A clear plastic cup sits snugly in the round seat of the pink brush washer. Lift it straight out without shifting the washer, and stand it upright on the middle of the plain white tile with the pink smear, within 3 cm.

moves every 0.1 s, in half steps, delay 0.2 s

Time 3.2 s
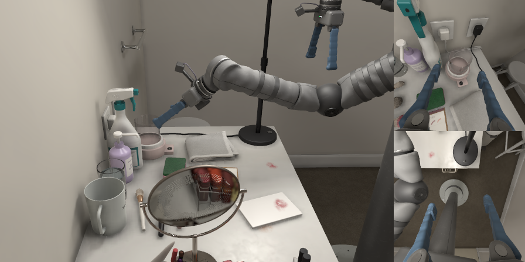C528 R598589536500600500480500598124e608525620 L471626509432567530541500591099e595605496

L443542526
L443540526
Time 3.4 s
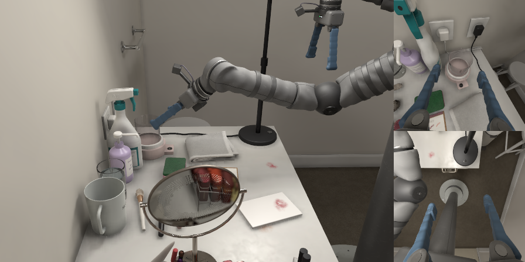C528 R598589536500600500480500598124e608525620 L468628510432567530541500591099e594603496

L448540526
L454534522
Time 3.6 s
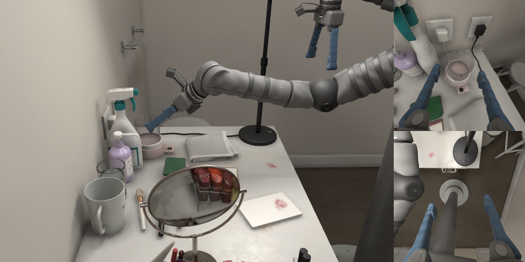C528 R598589536500600500480500598124e608525620 L463632512432567530541500591099e591600495

L463526518
L471520515
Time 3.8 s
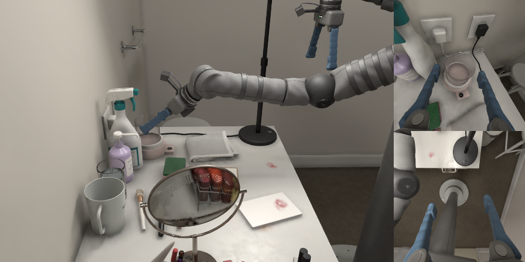C528 R598589536500600500480500598124e608525619 L459635514432567530541500591099e587597494

L478516509
hold
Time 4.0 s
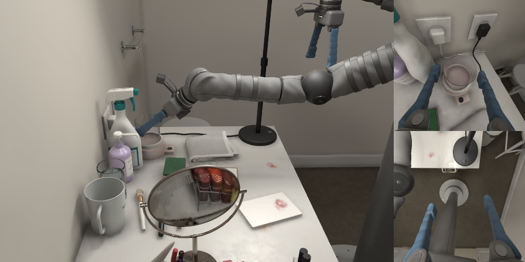C528 R598589536500600500480500598124e608525619 L456637516432567530541500591099e584593493

L494504504
hold
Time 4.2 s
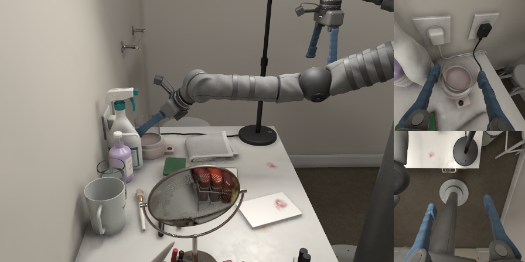C528 R598589536500600500480500598124e608525619 L454638517432567530541500591099e582591491

L497500501500500500467
hold
